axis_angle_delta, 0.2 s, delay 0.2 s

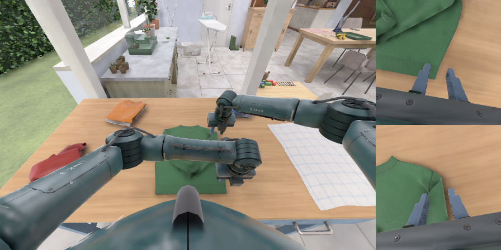R 565 -140 871, 18 1 -98, 1 -100 -1, 37. L 333 -143 868, 14 0 -99, 1 -100 0, 31. Base. Head 0 45. Camera 111 0 1366, 71 0 -70, 0 -100 0

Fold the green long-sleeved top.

right position: 0.0 0.0 -1.5; rotation: 0.17 -0.83 0.53 0.1
left position: 0.0 0.0 -1.6; rotation: -0.99 0.03 -0.13 0.1
base: 0.0 0.0 0.0
head: 0.0 0.1
